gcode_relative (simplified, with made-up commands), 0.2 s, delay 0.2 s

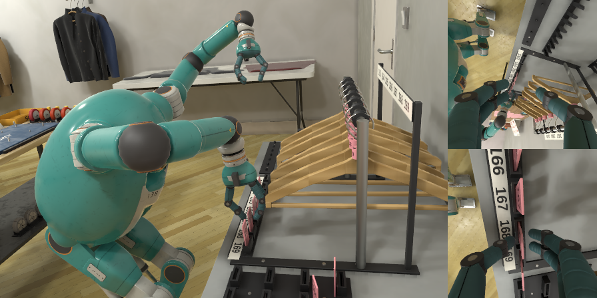R 463 -144 38, 17 0 -99, 99 4 17, 20, tips 0 -20 145, 12 18 147, -12 18 147. L 391 357 305, 16 -52 -84, 95 32 -1, 42, tips 0 30 145, 12 -29 147, -12 -29 146. Base. Camera 686 -1037 547, -28 90 -33, 96 26 -10

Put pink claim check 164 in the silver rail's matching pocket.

T1 G91 G1 X-2.4 Y-7.2 Z18.9 A-0.1 B-0.9 C0.0 S22.0
T2 G91 G1 X0.0 Y0.0 Z0.0 A0.0 B0.0 C0.0 S41.2
